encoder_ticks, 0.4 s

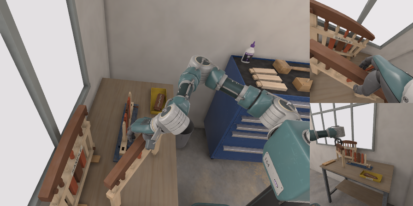R joints 99 35 -91 107 61 -99 98, 564 -89 314, 0 0 -100, 87 -49 0, 57, tips 15 11 124, 24 83 126, 6 83 125, -10 40 66, -22 39 59. Torso joints 753. Base. Camera 553 341 951, -4 -72 -70, -100 -3 9
3170,2450,1016,3270,2745,922,3164,57,15,11,124,24,83,126,6,83,125,-10,40,66,-22,39,59,753,0,0,2048

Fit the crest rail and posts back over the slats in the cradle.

3167,2454,1015,3274,2738,928,3167,47,15,16,124,24,78,126,6,78,125,-9,40,66,-21,39,59,753,0,0,2048
